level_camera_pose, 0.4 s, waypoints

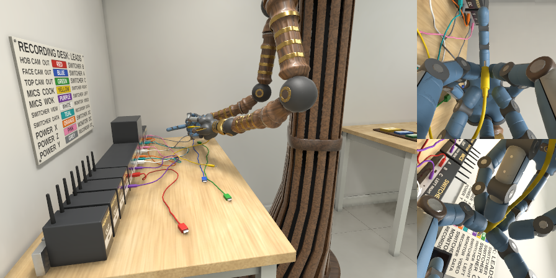R -119 271 1313, -28 -7 -96, -11 -99 11, 6, tips 0 -13 162, 116 0 177, 0 13 162, -116 0 177. L -93 266 1307, -68 12 72, -57 -71 -42, 29, tips 0 25 179, 24 0 179, 0 -24 179, -24 0 179. Base. Camera 436, -1 25 97, 100 3 0
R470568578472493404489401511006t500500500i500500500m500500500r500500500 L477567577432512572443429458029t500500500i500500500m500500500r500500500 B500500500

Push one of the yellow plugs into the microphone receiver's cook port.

R470568578472493404489401510000t500506496m500492494 L477567577432512572443429458018t500494500i495500500m500507500r507500500
